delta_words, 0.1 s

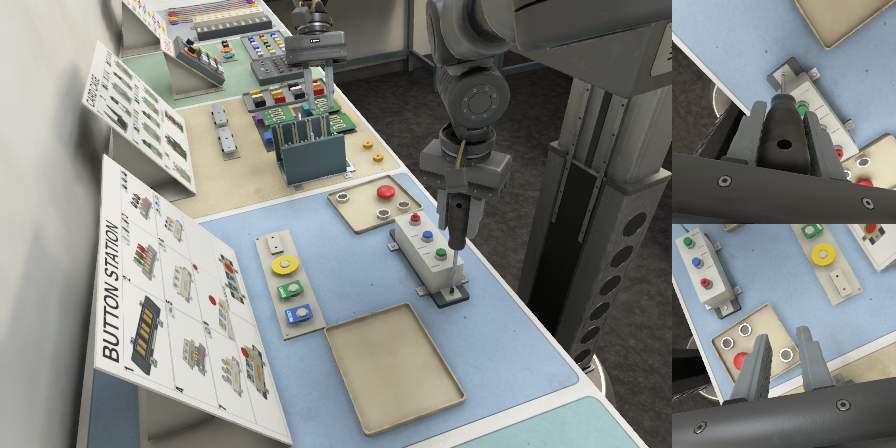R -57 381 842, 3 83 -55, -100 0 -6, 24. L 146 454 550, 0 100 0, -84 0 54, 33. Base. Camera 617, -5 62 78, 100 8 0

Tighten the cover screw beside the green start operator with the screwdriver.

R right 0 L left 1 down 2 away 1 cw 31 close 32 B500500500
